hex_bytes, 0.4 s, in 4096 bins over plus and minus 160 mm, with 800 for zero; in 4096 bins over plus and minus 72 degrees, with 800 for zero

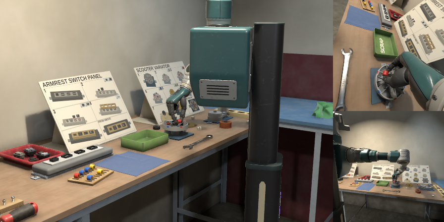R 51 438 1894, 8 99 -14, -91 1 -42, 2, tips 15 34 125, 16 59 126, 7 44 65, -10 41 58, -22 41 53. Base. Camera 515, 0 21 98, 100 0 0

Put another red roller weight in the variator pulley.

7D87F682F7D680B82DFE781680B80280080080080080080080280F7F0800800800800800800
